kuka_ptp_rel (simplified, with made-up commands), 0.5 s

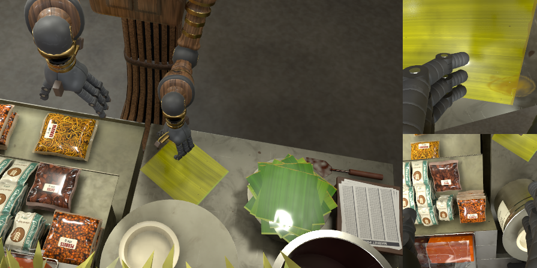R joints 113 -19 3 8 -115 -69, 674 -12 1484, 0 0 -100, 0 100 0, 126, tips 0 -75 145, 23 74 147, 0 74 147, -23 74 147. L joints 13 -7 108 -15 -111 49, 530 229 1023, 17 12 -98, -56 -80 -20, 91, tips 0 98 131, 23 -10 146, 0 -10 146, -23 -10 146. Torso joints 926. Camera 1224 319 2410, -49 -1 -87, -15 99 7

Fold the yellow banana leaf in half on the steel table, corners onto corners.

R: PTP_REL {A1 -0.40, A2 0.09, A3 0.66, A4 -0.10, A5 -0.30, A6 -0.04}
L: PTP_REL {A1 -0.86, A2 -0.86, A3 -8.07, A4 2.37, A5 2.38, A6 5.24}
L: GRIP(90.5)
L: SET_thumb({thumb_x 0.0, thumb_y -0.1, thumb_z -0.1})
